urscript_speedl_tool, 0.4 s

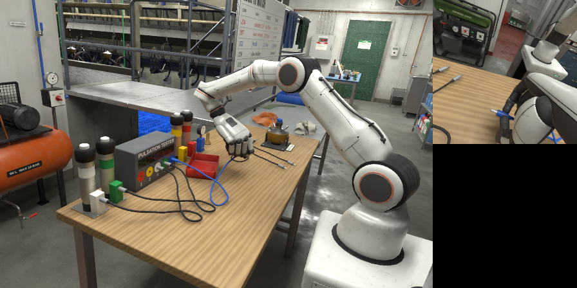R 129 456 1090, 16 97 18, 72 1 -69, 0, tips 24 52 154, 26 79 156, 9 62 93, -14 58 83, -30 58 75. Base. Camera 531, 3 35 94, 100 -8 0

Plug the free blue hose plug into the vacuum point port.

speedl(in_tool([0.018, 0.000, -0.073, 0.00, 0.00, 0.00]), a=5)
rq_move(254)
set_thumb([0.005, 0.026, -0.019])
set_index([0.007, -0.025, -0.021])
set_middle([0.000, 0.004, -0.006])
set_ring([-0.003, 0.005, -0.006])
set_little([-0.001, 0.002, -0.005])
set_base([0.000, 0.000, 0.000])
